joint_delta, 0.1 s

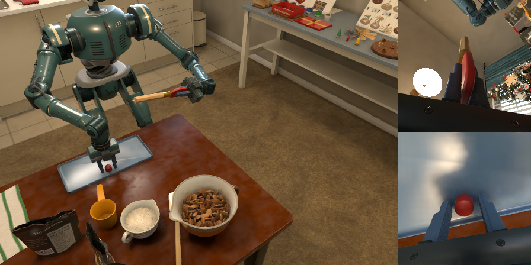R joints 74 34 -81 60 -101 84 -148, 584 -270 20, -1 0 -100, 10 100 0, 41. L joints 36 34 -35 78 -28 62 117, 532 106 202, 14 -95 28, 86 -3 -50, 10. Torso joints 323. Base. Camera 1492 -476 922, -62 45 -65, 60 80 -1

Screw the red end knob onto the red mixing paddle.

R498499499498499498499460 L499499501500501500499490 B500500500
